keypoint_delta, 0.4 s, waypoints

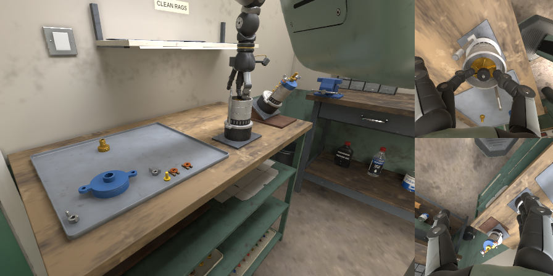R 394 -19 608, 0 100 0, -100 0 -1, 126, tips 0 -75 145, 23 74 147, 0 74 147, -23 74 147. L 131 161 773, 0 100 -1, 18 -1 -98, 33, tips 0 26 145, 23 -101 130, 0 -25 147, -23 -100 131. Base. Camera 343, 1 40 92, 100 -2 0

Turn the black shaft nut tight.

R500500500500500500500500500 L498500500502500495499500504t500500500i500499499m500500500r500498498 B500500500
